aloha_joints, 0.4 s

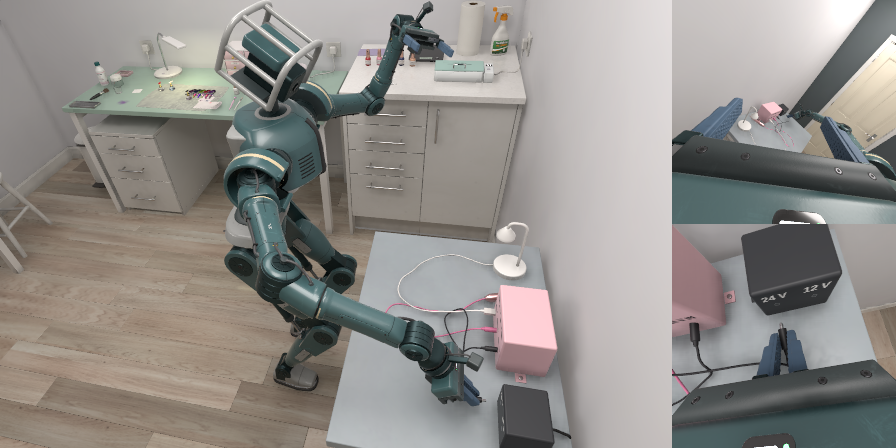R joints 88 65 -108 62 -78 35 -6, 608 -547 50, 61 -2 -80, -1 -100 2, 11. L joints 57 51 7 103 -71 78 5, 445 275 487, 52 -85 -7, -80 -51 32, 110. Torso joints 339. Base. Camera 489 -1061 962, -21 73 -65, 97 22 -7
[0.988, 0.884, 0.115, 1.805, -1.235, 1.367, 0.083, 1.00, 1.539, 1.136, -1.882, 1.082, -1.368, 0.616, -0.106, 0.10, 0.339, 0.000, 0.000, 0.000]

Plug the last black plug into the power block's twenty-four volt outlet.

[0.988, 0.884, 0.114, 1.805, -1.235, 1.367, 0.083, 1.00, 1.515, 1.078, -1.857, 0.994, -1.324, 0.630, -0.156, 0.00, 0.339, 0.000, 0.000, 0.000]
